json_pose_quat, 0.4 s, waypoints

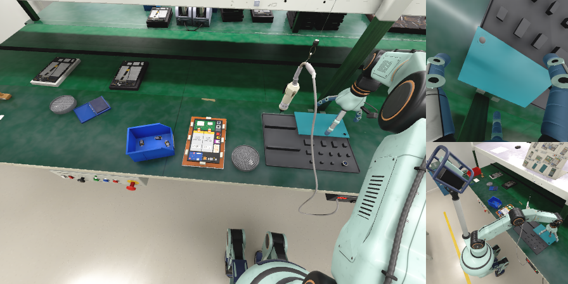R 570 -253 59, 1 0 -100, 0 100 0, 142, tips 0 -91 141, 78 45 142, -78 45 142. Base. Head 5 58. Camera 50 216 636, 53 5 -85, 9 -100 0
{"arm": {"position": [0.570, -0.253, 0.059], "rotation": [0.004, 0.002, 1.000, 0.002], "gripper": 0.142, "thumb": [0.000, -0.091, 0.141], "index": [0.078, 0.045, 0.142], "middle": [-0.078, 0.045, 0.142]}, "base": [0.000, 0.000, 0.000], "head": [0.086, 1.012]}

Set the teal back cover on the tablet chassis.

{"arm": {"position": [0.571, -0.254, 0.018], "thumb": [0.000, -0.089, 0.143], "index": [0.077, 0.045, 0.143], "middle": [-0.077, 0.045, 0.143]}}
